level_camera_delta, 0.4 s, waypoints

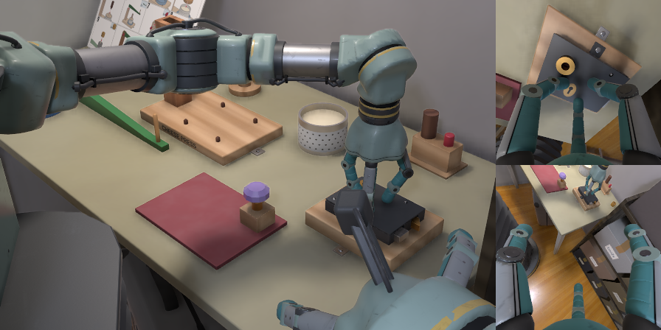R 98 386 359, 10 65 76, 98 6 -18, 142, tips 0 -82 147, 71 41 147, -71 41 147. L 176 643 878, 0 100 0, 98 0 20, 33, tips 0 25 147, 21 -12 147, -21 -12 146. Base. Camera 1448, -2 55 84, 100 4 0

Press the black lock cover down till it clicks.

R500500500500500500500 L499511500500500500499t500500500i500500500m500500500 B500500500
